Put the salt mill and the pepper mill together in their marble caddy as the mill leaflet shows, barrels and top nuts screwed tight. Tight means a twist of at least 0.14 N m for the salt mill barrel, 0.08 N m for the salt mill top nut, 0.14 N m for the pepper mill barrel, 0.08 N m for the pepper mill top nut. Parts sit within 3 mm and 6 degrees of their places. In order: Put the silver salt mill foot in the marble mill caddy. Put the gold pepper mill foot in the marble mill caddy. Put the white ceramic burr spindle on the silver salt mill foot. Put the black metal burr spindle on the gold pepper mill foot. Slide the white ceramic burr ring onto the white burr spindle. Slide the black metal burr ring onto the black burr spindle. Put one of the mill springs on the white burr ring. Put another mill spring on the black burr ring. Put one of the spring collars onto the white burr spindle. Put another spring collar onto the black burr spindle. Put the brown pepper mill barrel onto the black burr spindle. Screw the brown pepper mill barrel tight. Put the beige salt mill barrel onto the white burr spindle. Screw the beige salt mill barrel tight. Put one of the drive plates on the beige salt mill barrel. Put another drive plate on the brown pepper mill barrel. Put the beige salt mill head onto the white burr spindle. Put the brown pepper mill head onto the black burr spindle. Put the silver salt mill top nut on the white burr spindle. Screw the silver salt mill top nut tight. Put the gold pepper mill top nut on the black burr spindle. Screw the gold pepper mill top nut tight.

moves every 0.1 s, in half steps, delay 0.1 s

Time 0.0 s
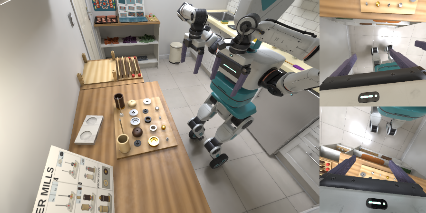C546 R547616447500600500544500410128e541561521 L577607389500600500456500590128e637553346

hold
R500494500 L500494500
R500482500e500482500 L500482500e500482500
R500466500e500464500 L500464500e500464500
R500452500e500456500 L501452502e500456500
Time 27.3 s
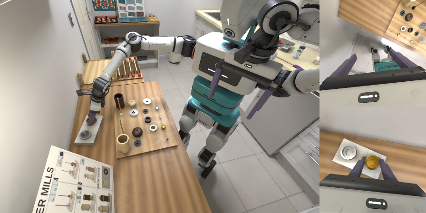C546 R403674385458590488472500596057e465585454 L563589339500600500426500568128e634536320

R500500500
R505494502
R515482506
R531464511500498500500
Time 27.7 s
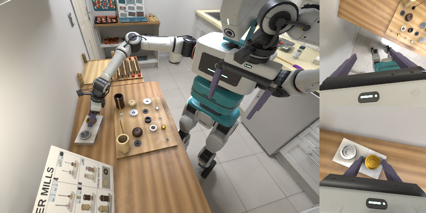C546 R404674385458590488472500596074e465585455 L563589339500600500426500568128e634536320

R547448515
R563442520500498500460
R575444525500496500460
R584450529501496497460
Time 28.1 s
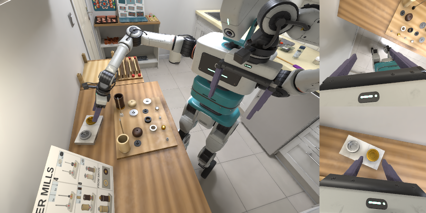C546 R416662389457589487470500595074e467579468 L563589339500600500426500568128e634536320

R588454532501496497500e513482557
R589458534502496499500e514486554
R591460533502496499471e514490551
R588462532501496497500
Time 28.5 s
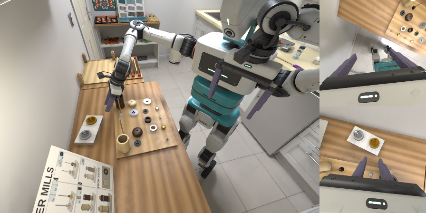C546 R432653395458589485467500594034e469576478 L563589339500600500426500568128e634536320

R583464530501496497500
R569470526502496499500
R551480518
R531488511
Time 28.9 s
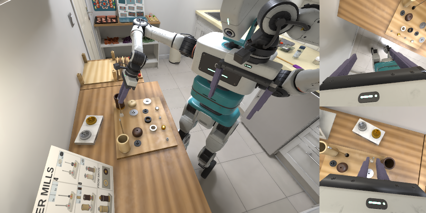C546 R450646401458589484464500593026e472576487 L563589339500600500426500568128e634536320

hold
hold
hold
hold
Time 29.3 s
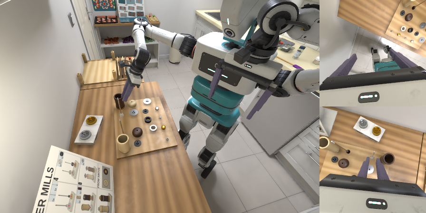C546 R454644403459590484464500593026e472576487 L563589339500600500426500568128e634536320

hold
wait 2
R492506498
R484512495
R475520491
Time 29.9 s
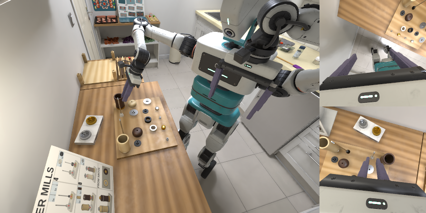C546 R453644402459590484464500593026e472576487 L563589339500600500426500568128e634536320

R469526489
R472522490
R480516493
R490508494
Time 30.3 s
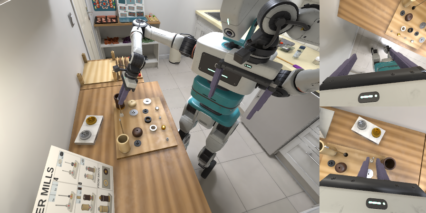C546 R447650400459590484464500593026e471577485 L563589339500600500426500568128e634536320

hold
hold
R500500500500500500474
hold
hold
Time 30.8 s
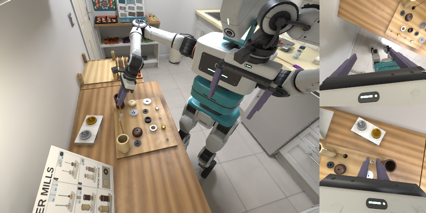C546 R446650400459590484464500593026e471577484 L563589339500600500426500568128e634536320

hold
hold
hold
hold
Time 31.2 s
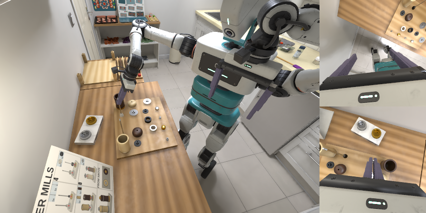C546 R446650400459590484464500593005e471577484 L563589339500600500426500568128e634536320

hold
R495490496
R488480486
R472480465e493478467
R456486444e489474447
R445488432e488478432
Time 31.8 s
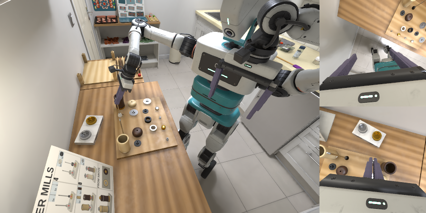C546 R442647395459590485464500593005e469573477 L563589339500600500426500568128e634536320

R440488428e490484428
R437486427e493490424
R436486425e496492422
R437486427
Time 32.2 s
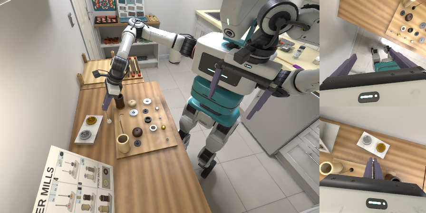C546 R430645381460590485464500593005e468571464 L563589339500600500426500568128e634536320

R434488429
R432490439
R435494451
R446496468
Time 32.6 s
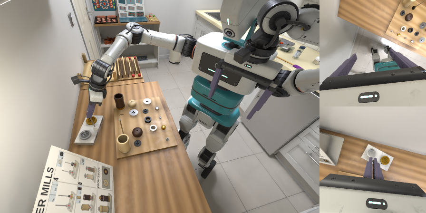C546 R416642366460590485464500593005e468572446 L563589339500600500426500568128e634536320

R463498482
R480500493
hold
hold
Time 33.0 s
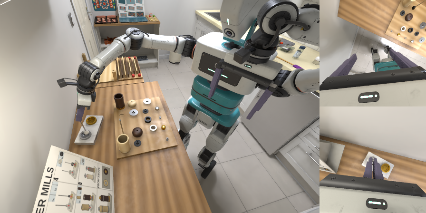C546 R407642361459590484464500593005e469575438 L563589339500600500426500568128e634536320

hold
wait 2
R499500503
hold
hold
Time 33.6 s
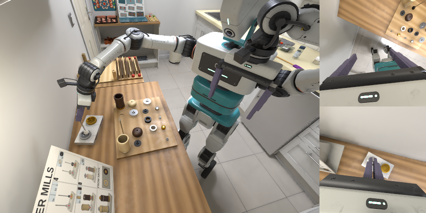C546 R407642361459590484464500593005e469575438 L563589339500600500426500568128e634536320

hold
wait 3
R491512496
R484522491
R486522492
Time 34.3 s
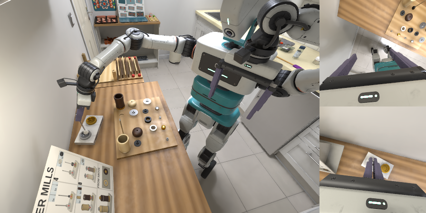C546 R406643361459590484464500593005e469575438 L563589339500600500426500568128e634536320

R495516496
R500514500
R501514502
R500510500
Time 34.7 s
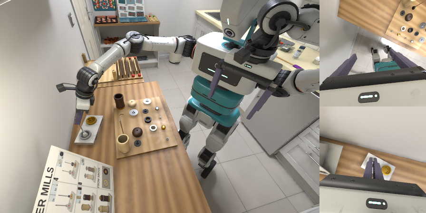C546 R405647360459590484464500593005e470578436 L563589339500600500426500568128e634536320

hold
R500502500
hold
R500502500500500500517
hold
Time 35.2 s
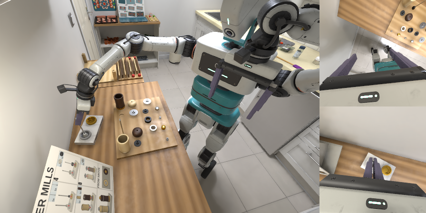C546 R405648360459590484464500593005e469578436 L563589339500600500426500568128e634536320

hold
hold
hold
hold
R501498502
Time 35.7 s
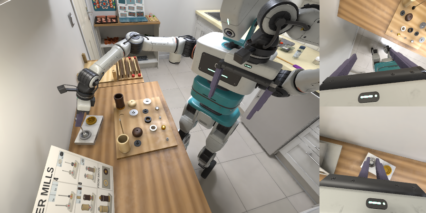C546 R405649360459590484464500593022e469579436 L563589339500600500426500568128e634536320

R509488504500498500500
R518476508500496500500
R536458512500496500500
R553446517500494500504
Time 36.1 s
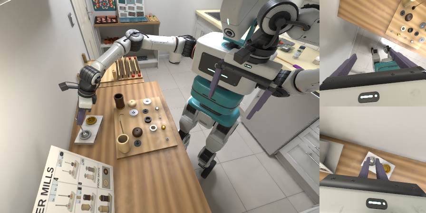C546 R408645361459590484462500593022e469577438 L563589339500600500426500568128e634536320

R569444517499492498500
R580452518501490497500e503462551
R589466517502488499500e504466545
R596480514502488499500
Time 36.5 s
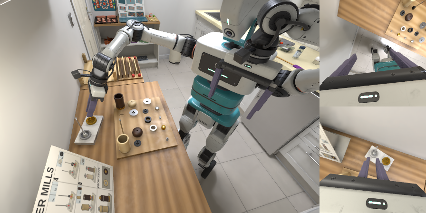C546 R423634365460590481456500590026e469569449 L563589339500600500426500568128e634536320

R599498510501488497500
R600510504501488497500
R599518503502488499500
R597522502502488499500
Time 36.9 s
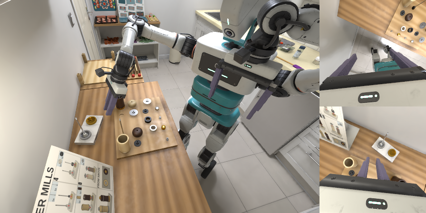C546 R445634367462590477448500585026e469565457 L563589339500600500426500568128e634536320

R588528502499488498500
R573536501499490498500
R544538501501494497500e500500491
R518534499e499504489
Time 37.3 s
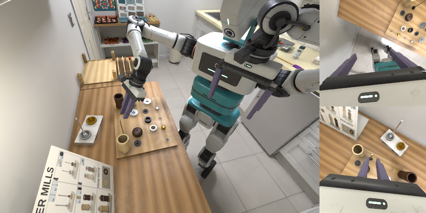C546 R462640367464590474442500581026e469566457 L563589339500600500426500568128e634536320

R504520500
hold
R500500500500498500500
hold
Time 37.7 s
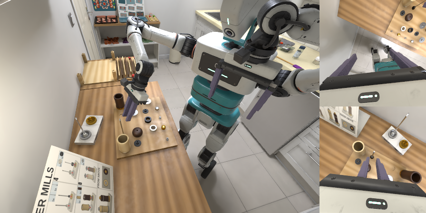C546 R463644367465590474441500581026e469567455 L563589339500600500426500568128e634536320

R500500500500500500500
hold
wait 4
R493506495
R485514490
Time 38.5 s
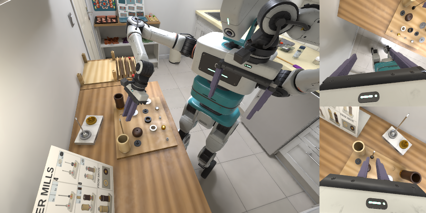C546 R463644367465590474441500581026e469567455 L563589339500600500426500568128e634536320

R475522484
R471526480
R476522481
R483516486
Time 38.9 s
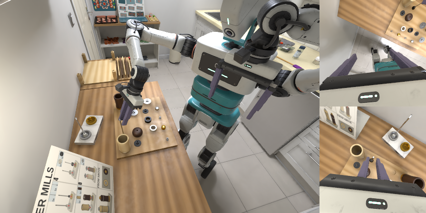C546 R458649363465590474441500581026e468569453 L563589339500600500426500568128e634536320

R490508494
hold
R500498500
R500498500500500500474
hold
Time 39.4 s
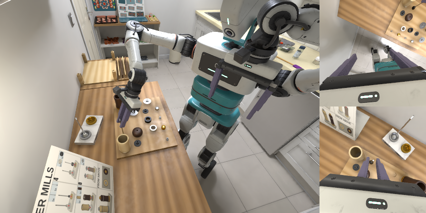C546 R456650362465590474441500581026e468570451 L563589339500600500426500568128e634536320

R500500500
hold
hold
hold
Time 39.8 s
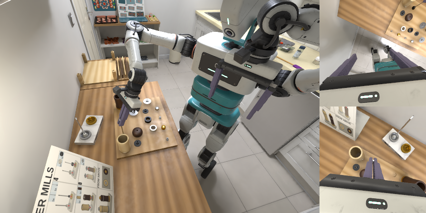C546 R456650362465590474441500581005e468570451 L563589339500600500426500568128e634536320

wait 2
R495490503500502500500
R484482509500504500500
R459482520500508500500
R437488530500512500500e499498528
R422490536500516500500e500496530
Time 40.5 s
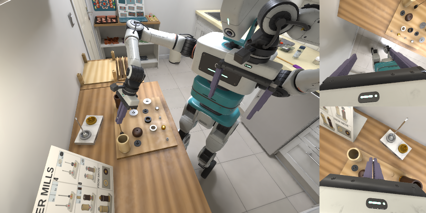C546 R452647364464590475443500582005e468570454 L563589339500600500426500568128e634536320

R415488540501518502500
R413488541501518502500
R414490542500518500500
R412490543498518501500
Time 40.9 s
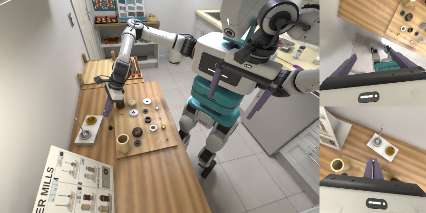C546 R434645373461590480454500589005e468570460 L563589339500600500426500568128e634536320

R413490541499516503500
R418490538501516502500
R430490534500516500500
R446492527501512502500e501496497
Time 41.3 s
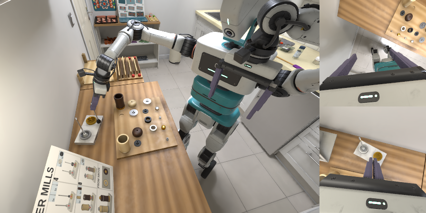C546 R415643382459590485466500594005e467573462 L563589339500600500426500568128e634536320

R464494517501508502500
R483496507
R495500503
hold
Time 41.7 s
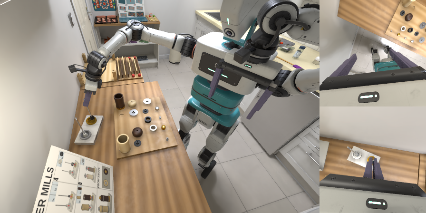C546 R407642386458590488472500596005e467572462 L563589339500600500426500568128e634536320

hold
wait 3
R491512496
R485522492
R488522495
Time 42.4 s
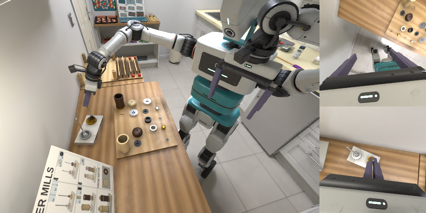C546 R406644386458590488472500596005e467573460 L563589339500600500426500568128e634536320

R495516498
R500514500
R500514500
R500510500
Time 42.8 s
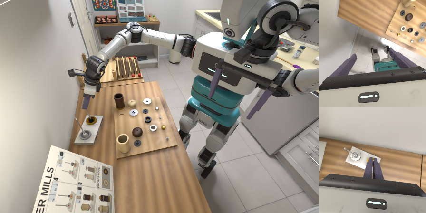C546 R405648385458590488472500596005e467575459 L563589339500600500426500568128e634536320

hold
hold
R500502500500500500517
hold
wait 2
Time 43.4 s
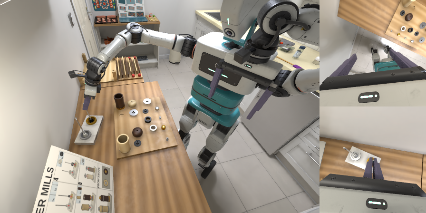C546 R404648385458590488472500596005e467575459 L563589339500600500426500568128e634536320

hold
hold
R510500501500498500500
R528500505500494500500
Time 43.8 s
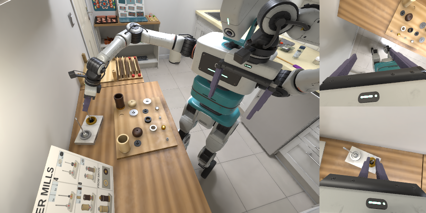C546 R405649385458590488472500596022e467575460 L563589339500600500426500568128e634536320

R552502508500488500540
R578506505500484500500
R597512497500480500500
R605516488499476498500e505496529
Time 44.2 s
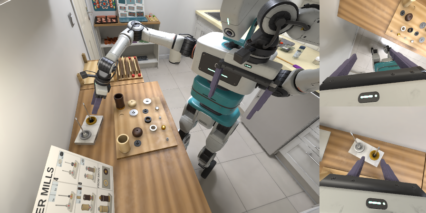C546 R421650386459590483461500592062e467575469 L563589339500600500426500568128e634536320

R609518484499476498500
R611518483502476499500
R609518482502476499500
R609520482501476497500
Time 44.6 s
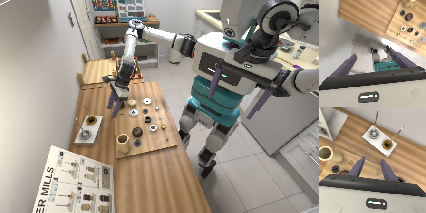C546 R442653383462590477446499584062e468575471 L563589339500600500426500568128e634536320

R611520483499474498500e500496487
R611520483499474498500
R611518483502476499500
R611518483502476499500
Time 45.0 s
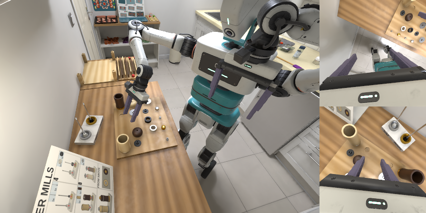C546 R466657379468590470432500573062e467574469 L563589339500600500426500568128e634536320

R607518483499476498500e497500454
R602518483499476498500e499496448
R588516486499480498500
R565512490499486498500
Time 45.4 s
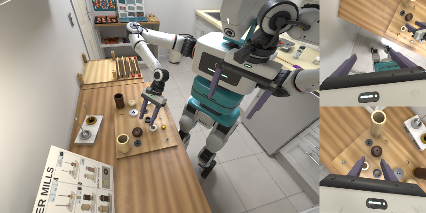C546 R489661375473590465420500560062e467574458 L563589339500600500426500568128e634536320

R538506495502492499500
hold
R502500499
hold
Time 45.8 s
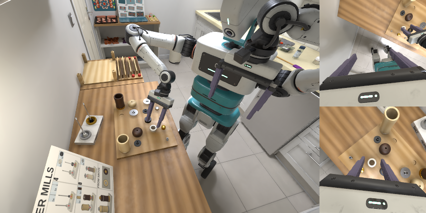C546 R496662374475590464417499556062e467574451 L563589339500600500426500568128e634536320

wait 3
R500500500
hold
hold
R500510500
R501524502
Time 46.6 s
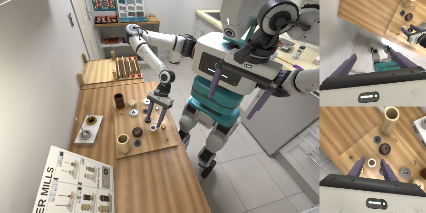C546 R496663374475590464417500556062e467575451 L563589339500600500426500568128e634536320

R501538502
R501546502e495526491
R501540502e496522493
R503528501e498512492
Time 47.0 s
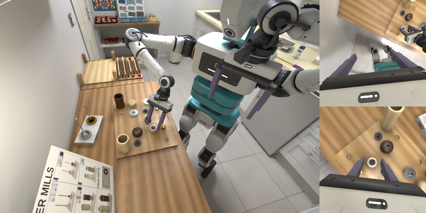C546 R496671374475590464417499556062e466579449 L563589339500600500426500568128e634536320

R501514502
R500506500
hold
R500500500500500500468
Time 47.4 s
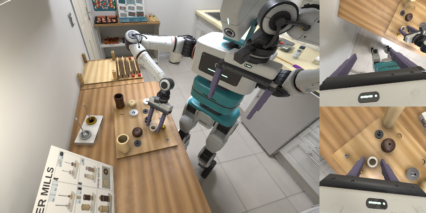C546 R496674374475590464417499556062e466581448 L563589339500600500426500568128e634536320

hold
hold
hold
hold
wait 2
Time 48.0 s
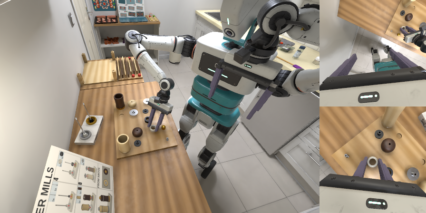C546 R496674374475590464417499556040e466581448 L563589339500600500426500568128e634536320

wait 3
R497480499
R490462499
R463450495500506500500
R434446492500512500500
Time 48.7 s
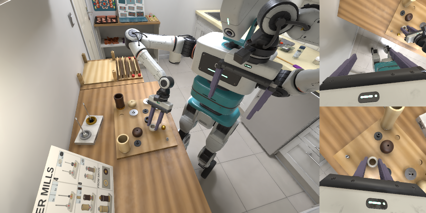C546 R494669374475590464417500556040e466577452 L563589339500600500426500568128e634536320

R414448488499514498500e504470545
R402454487500516500500e503476539
R397456486501516502500e503486526
R395456487499516503500e503488519
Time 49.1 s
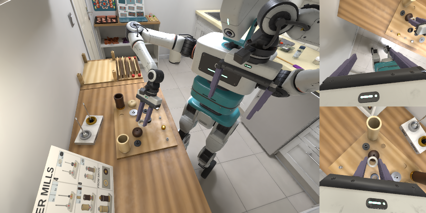C546 R475658372472590467424500565040e467573460 L563589339500600500426500568128e634536320

R397456486498518501500e504486511
R397456486500518500500
R397456486501516502500
R397456486499516503500
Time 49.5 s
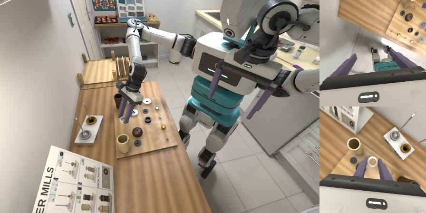C546 R455649369469590470432500573040e468571462 L563589339500600500426500568128e634536320

R398456488499518503500
R398456488499518503500
R398456488500518500500
R398458485500516500500
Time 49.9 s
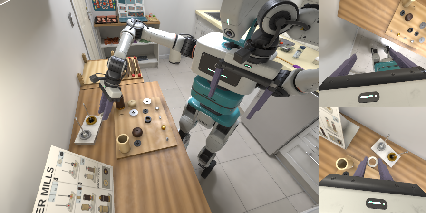C546 R432640366465590475442500581040e468569457 L563589339500600500426500568128e634536320

R400466479499516503500
R407476476499516503500
R428486477499514503500
R451494481499508503500
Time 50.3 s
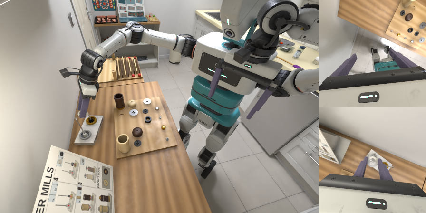C546 R411632362463590479452500588040e469570444 L563589339500600500426500568128e634536320

R474498489499504503500
hold
hold
hold
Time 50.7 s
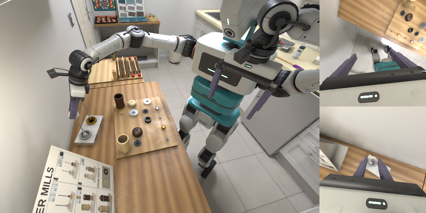C546 R404632360461590481456500590040e470572437 L563589339500600500426500568128e634536320

hold
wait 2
R500506500
R498518501
R498556501e496516500
